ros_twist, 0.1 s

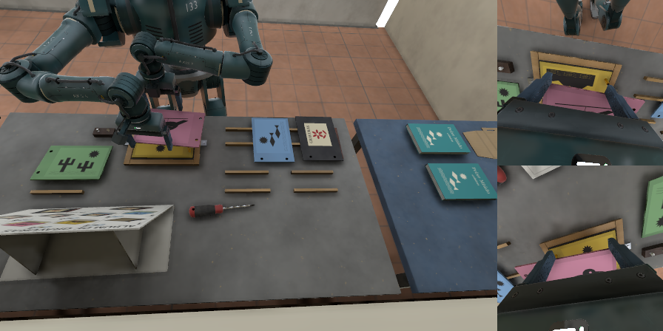R 456 -133 981, 0 -1 -100, -29 -96 1, 100. L 300 -85 978, 0 0 -100, 29 96 1, 100. Base. Camera 932 3 1583, -49 19 -85, 25 97 7

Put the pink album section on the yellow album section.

right_twist: {linear: {x: 0.000, y: 0.000, z: 0.000}, angular: {x: 0.00, y: 0.00, z: 0.00}}
right_gripper: {position: 0.100}
left_twist: {linear: {x: 0.000, y: 0.000, z: 0.000}, angular: {x: 0.00, y: 0.00, z: 0.00}}
left_gripper: {position: 0.100}
cmd_vel: {linear: {x: -0.062, y: -0.122}, angular: {z: 0.11}}
